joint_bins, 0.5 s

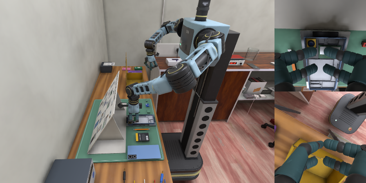R joints 30 82 -60 137 -114 83 116, 271 -290 141, -12 -7 -99, -51 86 0, 0, tips 1 0 133, 19 13 106, -19 13 105, -19 -12 105. L joints 70 47 -109 93 -108 59 -36, 439 231 31, 0 0 -100, 2 -100 0, 10, tips 19 13 108, 19 -13 108, -19 -12 108, -19 13 108. Torso joints 852. Base. Camera 458 913 676, -5 -84 -54, -100 5 2

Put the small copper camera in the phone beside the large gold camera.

128 128 128 128 128 128 128 0 128 128 128 128 128 128 128 128 128 128 128 128 130 85 128 140 117 146 183 24 128 130 130 128 126 130 128 125 130 128 130 130 128 128 128 128
